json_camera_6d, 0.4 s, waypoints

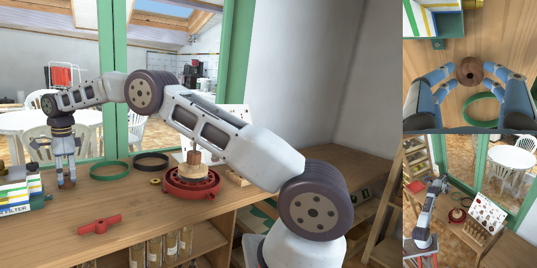R -475 145 805, -7 96 28, -54 -27 80, 52, tips 19 -35 146, 18 33 147, -18 34 147, -18 -33 147. Camera 437, 7 -96 -28
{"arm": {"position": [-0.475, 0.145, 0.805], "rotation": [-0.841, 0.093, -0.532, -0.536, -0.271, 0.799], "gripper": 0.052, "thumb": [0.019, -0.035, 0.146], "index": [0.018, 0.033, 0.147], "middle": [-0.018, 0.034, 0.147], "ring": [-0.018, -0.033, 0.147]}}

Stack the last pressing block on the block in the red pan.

{"arm": {"position": [-0.475, 0.149, 0.806], "rotation": [-0.841, 0.093, -0.533, -0.536, -0.272, 0.799], "gripper": 0.022, "thumb": [0.019, -0.018, 0.147], "index": [0.018, 0.027, 0.146], "middle": [-0.018, 0.021, 0.147], "ring": [-0.018, -0.028, 0.147]}}
